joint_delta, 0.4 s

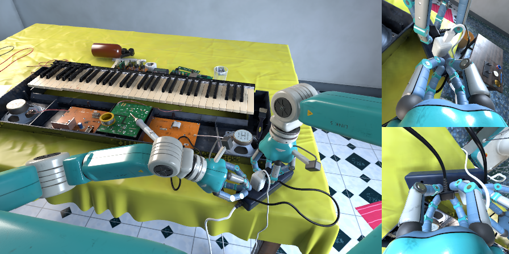R joints 118 78 -113 108 -68 72 133, 458 -328 62, -4 1 -100, 1 100 1, 23, tips 0 -15 120, 20 0 122, 0 21 123, -20 0 122. L joints 72 0 -55 87 -131 49 -17, 405 -266 56, 15 -86 -50, -34 -52 79, 8, tips 0 11 123, 11 0 123, 0 -11 124, -11 0 123. Torso joints 251. Camera 36 -194 559, 74 13 -66, 18 -98 2

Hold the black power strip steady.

R488495497499492489495485t500527480i457500461m500455459r544500461 L499499499495502498498511t500501500i499500500m500489504r501500500
